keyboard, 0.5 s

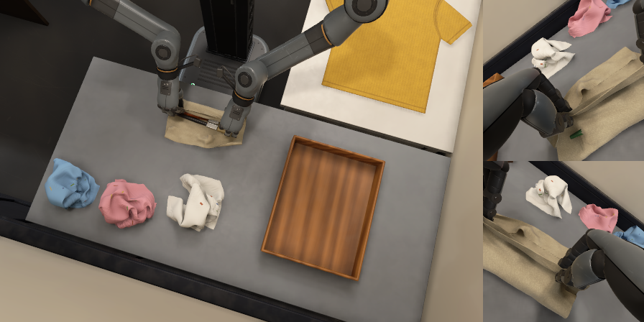R -203 1114 406, 12 99 -4, -25 -1 -97, 0, tips 16 40 124, 24 52 125, 6 49 126, -13 48 121. L -49 1114 345, -12 99 3, 33 1 94, 0, tips 16 -31 123, 23 -45 123, 6 -45 124, -13 -48 121. Base. Camera 1165, 0 98 20, 100 0 0

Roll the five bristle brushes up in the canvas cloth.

R> a1 s1 L> a1 s2
